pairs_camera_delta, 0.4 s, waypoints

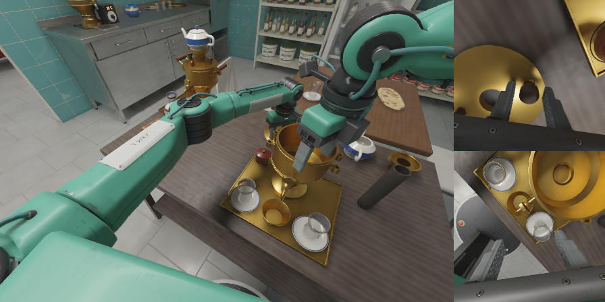R 177 12 369, 0 69 73, 86 -37 36, 70. L 214 -65 774, -1 69 72, -96 21 -21, 38. Base. Head 15 46. Camera 1275, 0 -69 -72

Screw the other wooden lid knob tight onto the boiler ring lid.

R: position x=+0 y=+0 z=+0 rotation rx=+0.0 ry=+0.0 rz=+0.0 | L: position x=+0 y=+0 z=+0 rotation rx=+0.0 ry=-7.2 rz=-7.9 grip=-26 | base forward=+0 left=+0 turn_left=+0.0
